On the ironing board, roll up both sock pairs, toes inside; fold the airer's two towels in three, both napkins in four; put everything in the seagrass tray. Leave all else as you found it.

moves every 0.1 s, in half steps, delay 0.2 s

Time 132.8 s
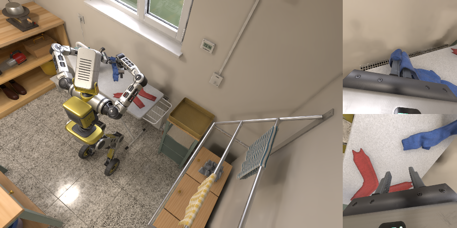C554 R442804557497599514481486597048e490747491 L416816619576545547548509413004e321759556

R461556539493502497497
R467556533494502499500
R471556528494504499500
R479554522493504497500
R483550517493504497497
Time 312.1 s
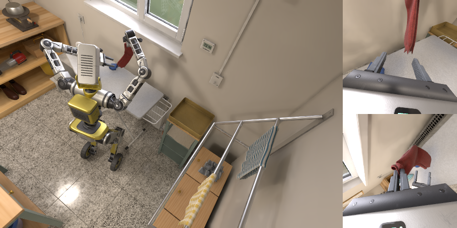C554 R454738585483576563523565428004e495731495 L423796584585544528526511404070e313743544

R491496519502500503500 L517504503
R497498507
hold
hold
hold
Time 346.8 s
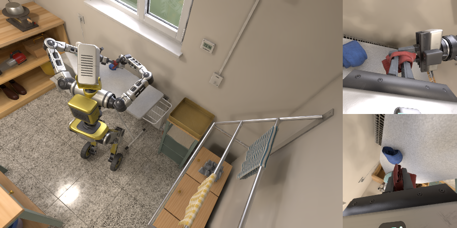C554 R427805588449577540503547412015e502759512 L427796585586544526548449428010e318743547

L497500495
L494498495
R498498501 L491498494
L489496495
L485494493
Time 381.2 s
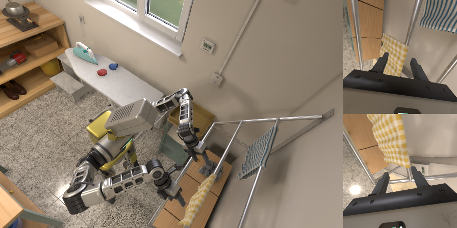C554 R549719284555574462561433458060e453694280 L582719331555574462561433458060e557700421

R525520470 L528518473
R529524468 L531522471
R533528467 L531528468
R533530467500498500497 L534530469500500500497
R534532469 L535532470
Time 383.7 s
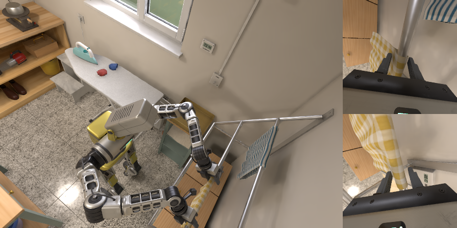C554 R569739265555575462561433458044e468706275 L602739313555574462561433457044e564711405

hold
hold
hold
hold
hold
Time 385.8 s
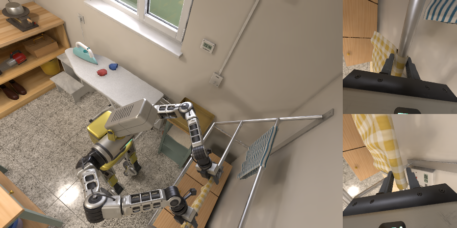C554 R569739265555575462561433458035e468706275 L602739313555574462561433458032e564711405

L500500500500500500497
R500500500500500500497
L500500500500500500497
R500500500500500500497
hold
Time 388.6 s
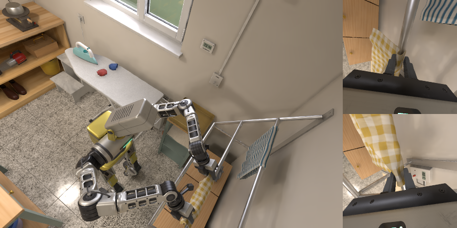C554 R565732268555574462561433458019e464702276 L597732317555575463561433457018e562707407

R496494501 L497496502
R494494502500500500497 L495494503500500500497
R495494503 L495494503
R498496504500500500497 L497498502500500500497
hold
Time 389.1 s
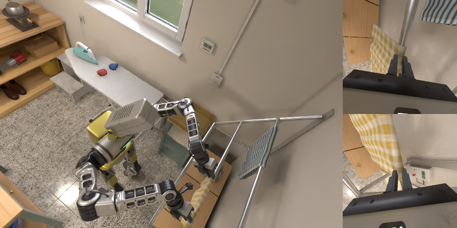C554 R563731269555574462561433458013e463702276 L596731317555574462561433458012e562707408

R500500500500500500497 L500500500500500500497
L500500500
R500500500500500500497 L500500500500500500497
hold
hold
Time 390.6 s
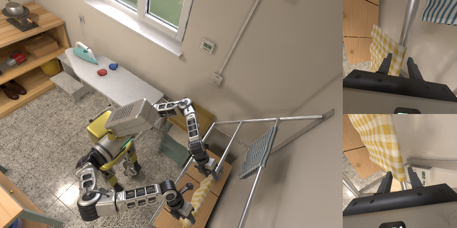C554 R564732269555574462561433458042e464702276 L597732317555574462561433458042e562707408

R521528485500500500497 L520528486
R521528485 L520526486500500500497
R513518491500500500497 L513516491
R505508497500500500496 L505506497500500500497
L500500500500500500497
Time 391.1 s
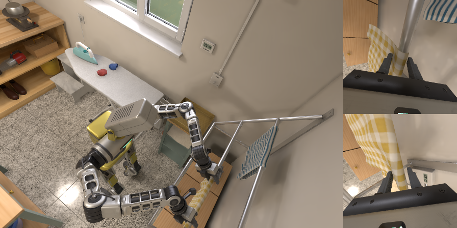C554 R569739265555574462561433458038e468705276 L602738313555575462561433458039e564710405

L500500500
R500498500500500500497 L500502500500500500497
hold
R500498500500500500497 L500500500500500500497
R500500500
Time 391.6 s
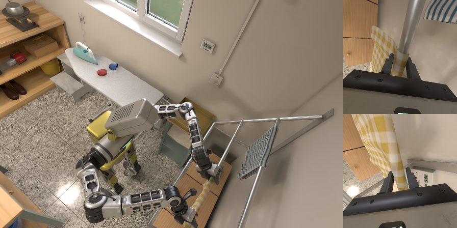C554 R570739265555574462561433458032e468706275 L602739313555575462561433458033e564711404

R500500500500500500497 L500500500500500500497
hold
R500500500500500500497 L500498500500500500497
hold
R498502501500500500497 L500500500500500500497
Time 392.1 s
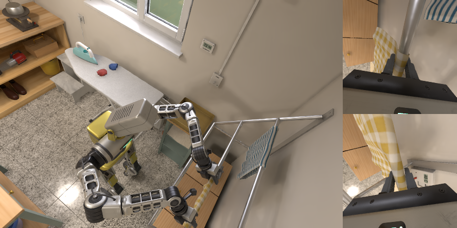C554 R570739265555574462561433458025e468706276 L603739313555575462561433458025e564711404

hold
R500502500500500500497 L500500500499500498497
hold
L500500500500500500500
hold
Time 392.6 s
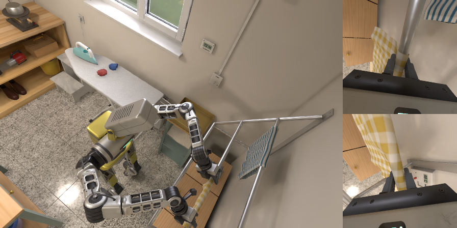C554 R570739265555574462561433458024e468706275 L603739313555574462561433458024e564711405

hold
hold
hold
hold
hold
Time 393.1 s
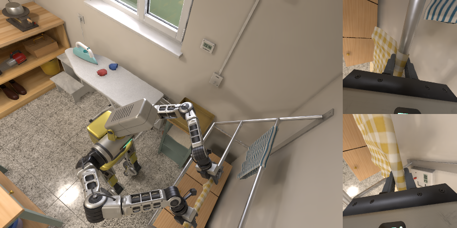C554 R570739265555574462561433458024e468706275 L603739313555574462561433458024e564711405

R497498502 L497496502
R493494505 L495492503
R490490507 L492488506
R489486508 L489484508
R489486508 L489484508
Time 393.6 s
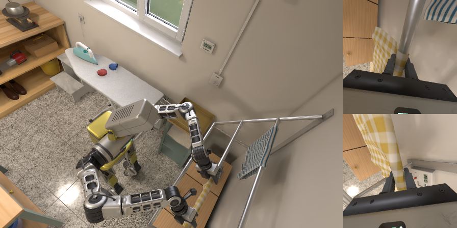C554 R569738265555574462561433458024e468706276 L602739313555575462562433458024e564711405

R489488508 L490486507
R490488507 L492488506
R490490507 L492488506
hold
R495496503
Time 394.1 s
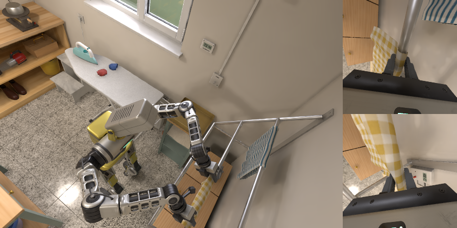C554 R567736266555574462561433458024e466704276 L600736315555574462562433458024e563709406

hold
hold
hold
hold
hold
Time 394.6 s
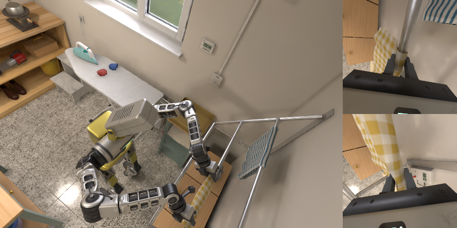C554 R567735267555574462561433458024e466704276 L600735315555575462562433458024e563709406

hold
hold
R497498502500500500506 L498496501500500500496
R495496503 L497494502
R493492505 L495492503
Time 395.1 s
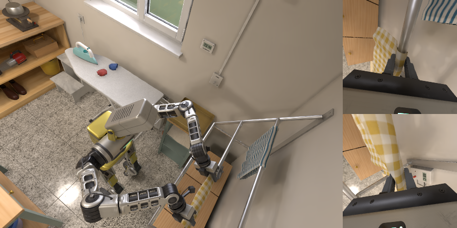C554 R567735267555574462561433458024e466704276 L600735315555575462562433458024e563709406

R492490506 L493490505
R490490507 L493490505
R493492507 L493490505
R493492507 L493490505
L493490505
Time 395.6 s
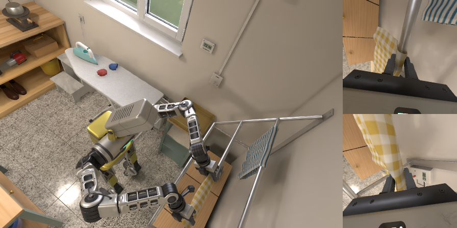C554 R566734267555574462561433458024e465704276 L599734316555575463562434458024e563709407

R492492506 L495492503
R493494505 L497496502499500498506
R497496502501500502506 L500500500499500498506
R498500501501500502506 L500502500500500500506
L502500499500500500506
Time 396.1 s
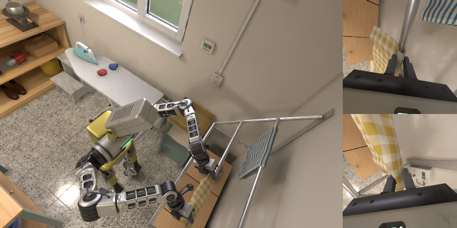C554 R565732268556574462561433458021e464703276 L597732317555574462561433458018e562708407

R500502500500500500506 L502500499502500499506
L502502499502500499506
R500502497501500502506 L502502499500500500506
L502502499501500502506
R502504499500500500497 L502502499501500502506
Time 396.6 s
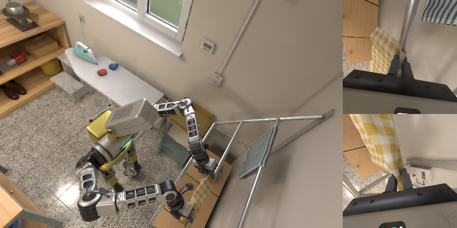C554 R564732269556574462561433458011e464703276 L597732317556574462561433458009e562707408

R502502499 L502502499500500500506
R500502497500500500497 L500502500
hold
L500500500
R502500499 L500498500
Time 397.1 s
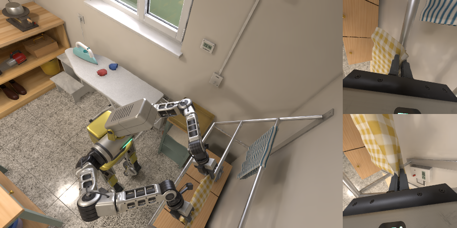C554 R564732269556574462561433458002e464703276 L597732317556574462561433458007e562707408

hold
R500500500500500500506 L499498498
hold
R500498500 L498498501
R500498500
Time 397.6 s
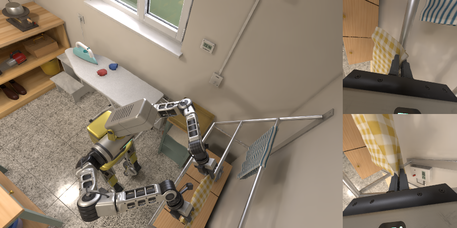C554 R564732269555574462561433458003e464703276 L597731317555574462561433458007e562707408

hold
hold
hold
hold
hold
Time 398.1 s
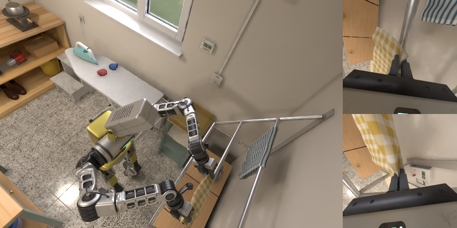C554 R564731269555574462561433458003e463703276 L597731317555574462561433458007e562707408

hold
R500500500500500500504 L500500500500500500504
R498498501
L498498501
R498498501 L498498501500500500504
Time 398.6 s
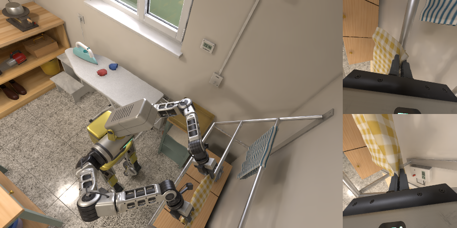C554 R564731269555574462561433458002e463702276 L597731317555574462561433458003e562707408

R498498501 L498496501
R497496502 L497496502
R495494503 L495494503
R493492505 L493492505
R492486506501500502500 L492486506501500502500
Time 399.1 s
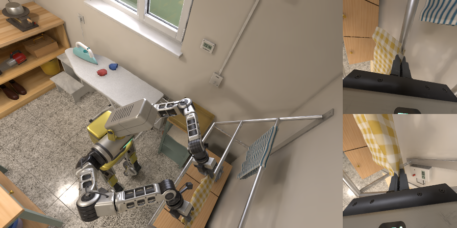C554 R563730269555574462561433458002e463702276 L596730318555574462561433458003e562707408

R490480507502500503500 L490480507502500503500
R485472510502500503500 L484472509502500503500
R482466513502500503500 L481466511502500503500
R477462516502500503500 L479462515502500503500
R475462517502500503500 L474462518502500503500
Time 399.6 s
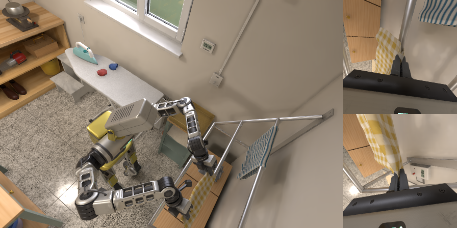C554 R560725271554576463562435457002e462701277 L593725319554576463563435457003e561705409

R470462521502500503500e484480516 L470462521502500503500
R467460523503500505500e481478515 L467462523502500503500
R464462525 L466464524502500503500
R464466525502500503500 L464466525502500503500
R463472524502500503500 L462472526503500505500
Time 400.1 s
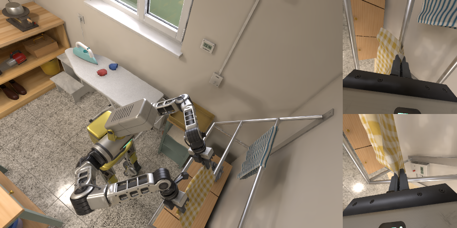C554 R553715276552578465565438456002e458696280 L586715325552578465564437456003e557700410

R464476525503500505500 L462474526
R466480524 L466478524502500503500
R467484523502500503500 L469482522502500503500
R472486519503500505500 L474488518503500505500
R479490515 L479492515
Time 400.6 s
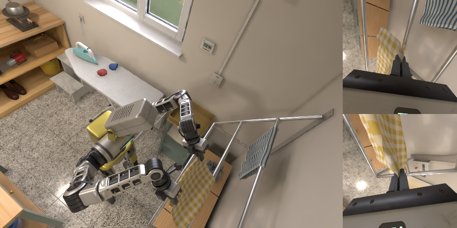C554 R543708283549580467566440455002e453693282 L576708331549580466566440455003e554696414

R489494508 L487496509502500503500
L495498503501500502500
hold
hold
hold
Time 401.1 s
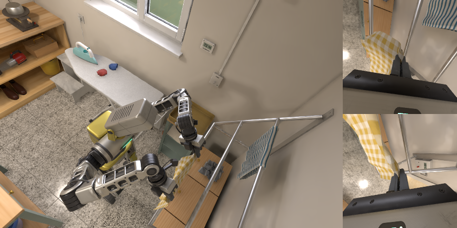C554 R539706286548582468567442454002e451692282 L572706334547582468568443454003e553695415

hold
hold
hold
hold
hold
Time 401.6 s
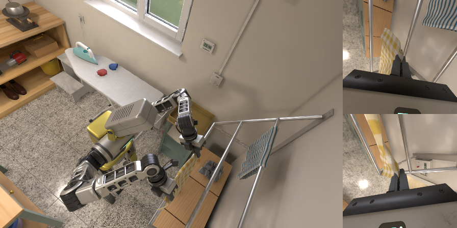C554 R539706285548582468567442454002e451692282 L572706334547582468568443454003e553695415

hold
B498500500
B491500500
B480500500
B469500500
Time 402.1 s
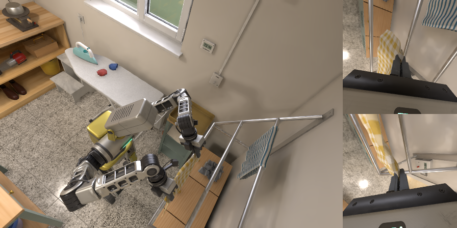C554 R539707286548582468568442454002e451692283 L572706334547582468568443454003e552695415

B459500500
B450500500
B442500500
B437500500
B434500500
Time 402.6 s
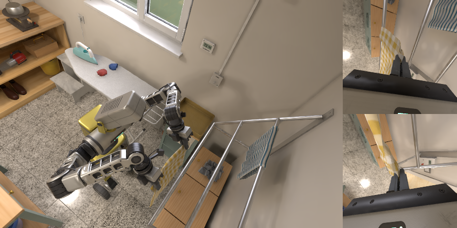C554 R523707297548582468568443454002e436692292 L556706345547582468568443454003e538695425

B432500500
B432500500
B434500500
B437500500
B443500500
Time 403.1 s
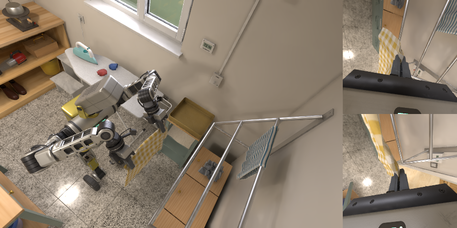C554 R493706318548582468567442454002e407692312 L526706366547582468567443454003e509695445

B450500500
B459500500
B469500500
B480500500
B491500500
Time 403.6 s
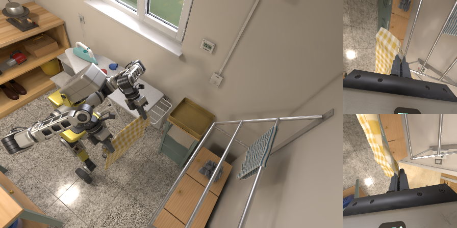C554 R470706333548582468567442454002e384692329 L503706382548582467567442454003e485695462

B495500505
B490500516
B480500530
R496496508 L496496508 B470499543
B462498555
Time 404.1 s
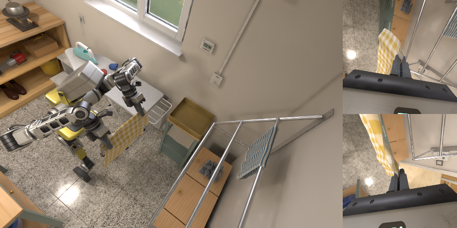C554 R469707338548582470569443456002e380692333 L500707388548582469569443456003e479695467

R500500503 B456497564
L498500501 B452497571
R500500503 B449497575
B448496577
B449496576
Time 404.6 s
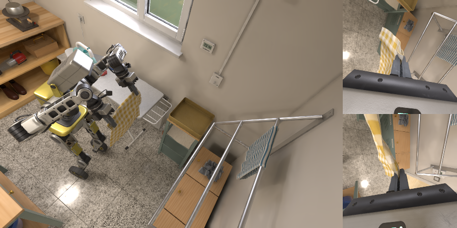C554 R468707370554582481577443472002e383692343 L487706425554582480577443472003e452695495

B452497573
B456497566
R502500499 B462498558
B469498547
R502500496 B477499535
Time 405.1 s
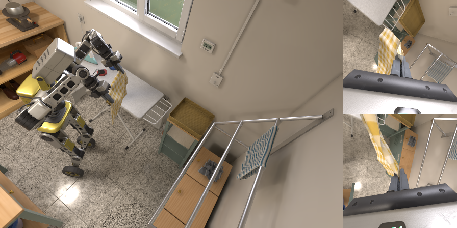C554 R458706405557582496581442494002e383692357 L462706463557582495582443493003e408695522

R502502496 L505502497 B485500522
R502502496 B494500510
R503502498 L503502498 B502500507
B506500513
B509500524
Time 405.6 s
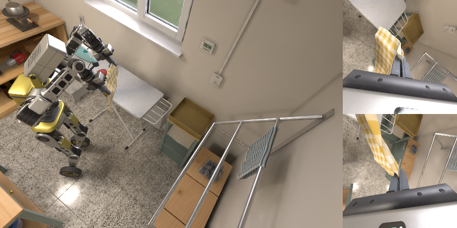C554 R452706416558582501582442501002e382692362 L451706474558582501582442501003e388695529

B512500535
B515501545
R501500502 L501500502 B518501553
R502500503 B521501560
L500500503 B523502567
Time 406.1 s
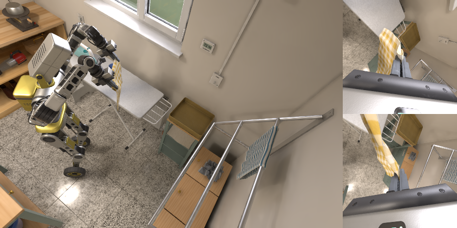C554 R462706430557582508581442511002e396692367 L454706488557582508581443511003e385695534

B524502573
R500500503 B526502577
B527502580
B528502582
B528502582
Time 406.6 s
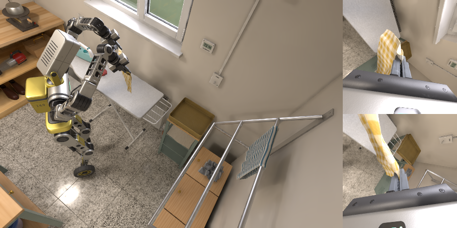C554 R474706466553582523575442532002e426692388 L451706520553582522576443532003e374695547

B528502581
B528502580
B526502577
B524502572
B522501565
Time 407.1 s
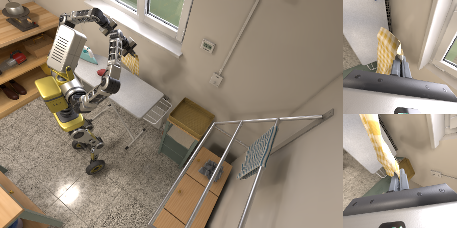C554 R477706510544582537563442553002e454692420 L439706554544582537563443553003e357695557

B521501559
B518501551
B515501543
B511500534
R499498496 L500498497 B508500524
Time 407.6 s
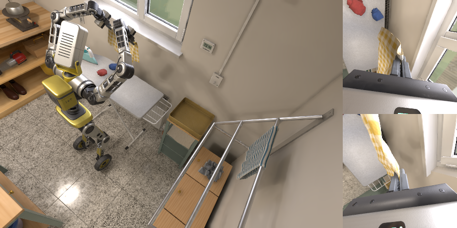C554 R471707542535582546549443565002e469692451 L424706577535582546550443565003e343695561

R502500496 B505500513
R502500496 L503500498
hold
hold
hold
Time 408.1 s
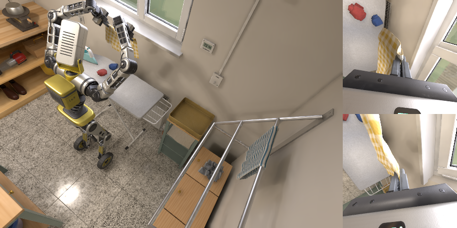C554 R468707550532582548545442568002e472692462 L419706582532582548546443568003e338695561

hold
L500498500
hold
hold
hold
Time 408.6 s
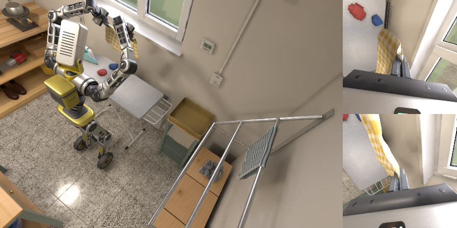C554 R468706550532582548545442568002e472692461 L419706582532582548546443568003e338695561

hold
hold
hold
hold
hold
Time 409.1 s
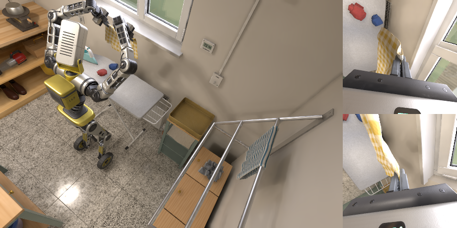C554 R468706550532582548545442568002e472692461 L419706582532582548546443568003e338695561

hold
hold
R489522484497500502500 L490522485497500502500
R478544469493500505500 L479546470493500505500
R472554461492500506500 L474556462492502506500
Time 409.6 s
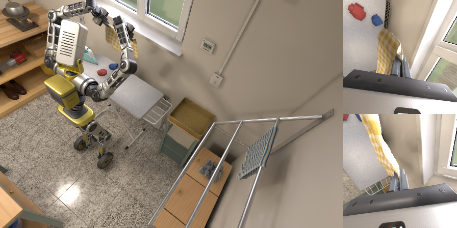C554 R468707549532582548545443568002e472692461 L419706582532582548546443568003e338695561

R474554460492502506500 L474556462492502506500
R475556461492502506500 L474556462492500506500
R474556462490500507500 L475556461489500505500
R472558461490500507500e511508480 L475556461489500505500
R473558458490500507500 L472558461490500507500
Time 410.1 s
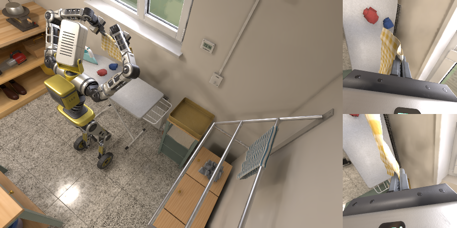C554 R461721539528586542548450571002e477695455 L412721572528586542549450571003e332698565

R473560458489500508500 L472560461489502508500
R473560458489502508500 L474562460489502508500
R472562461487502506500 L475564461489500508500
R472564461486500508500 L472564461489500508500
R472564461487500509500e509510491 L474564462487500509500
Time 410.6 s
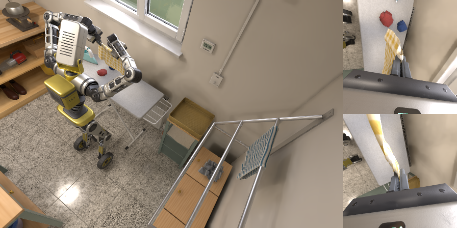C554 R454737528523591533552460575002e480698451 L406737561523592533552460575003e327702568

R474564462488500511500 L475564464487500509500e491504501
R475562464489500508500 L476564466487500509500e485486486
R477564467489500508500 L476562466489500508500e483472475
R479562470489500508500 L478562469489500508500e489472474
R481562472487500509500 L481562472489500508500e497476478
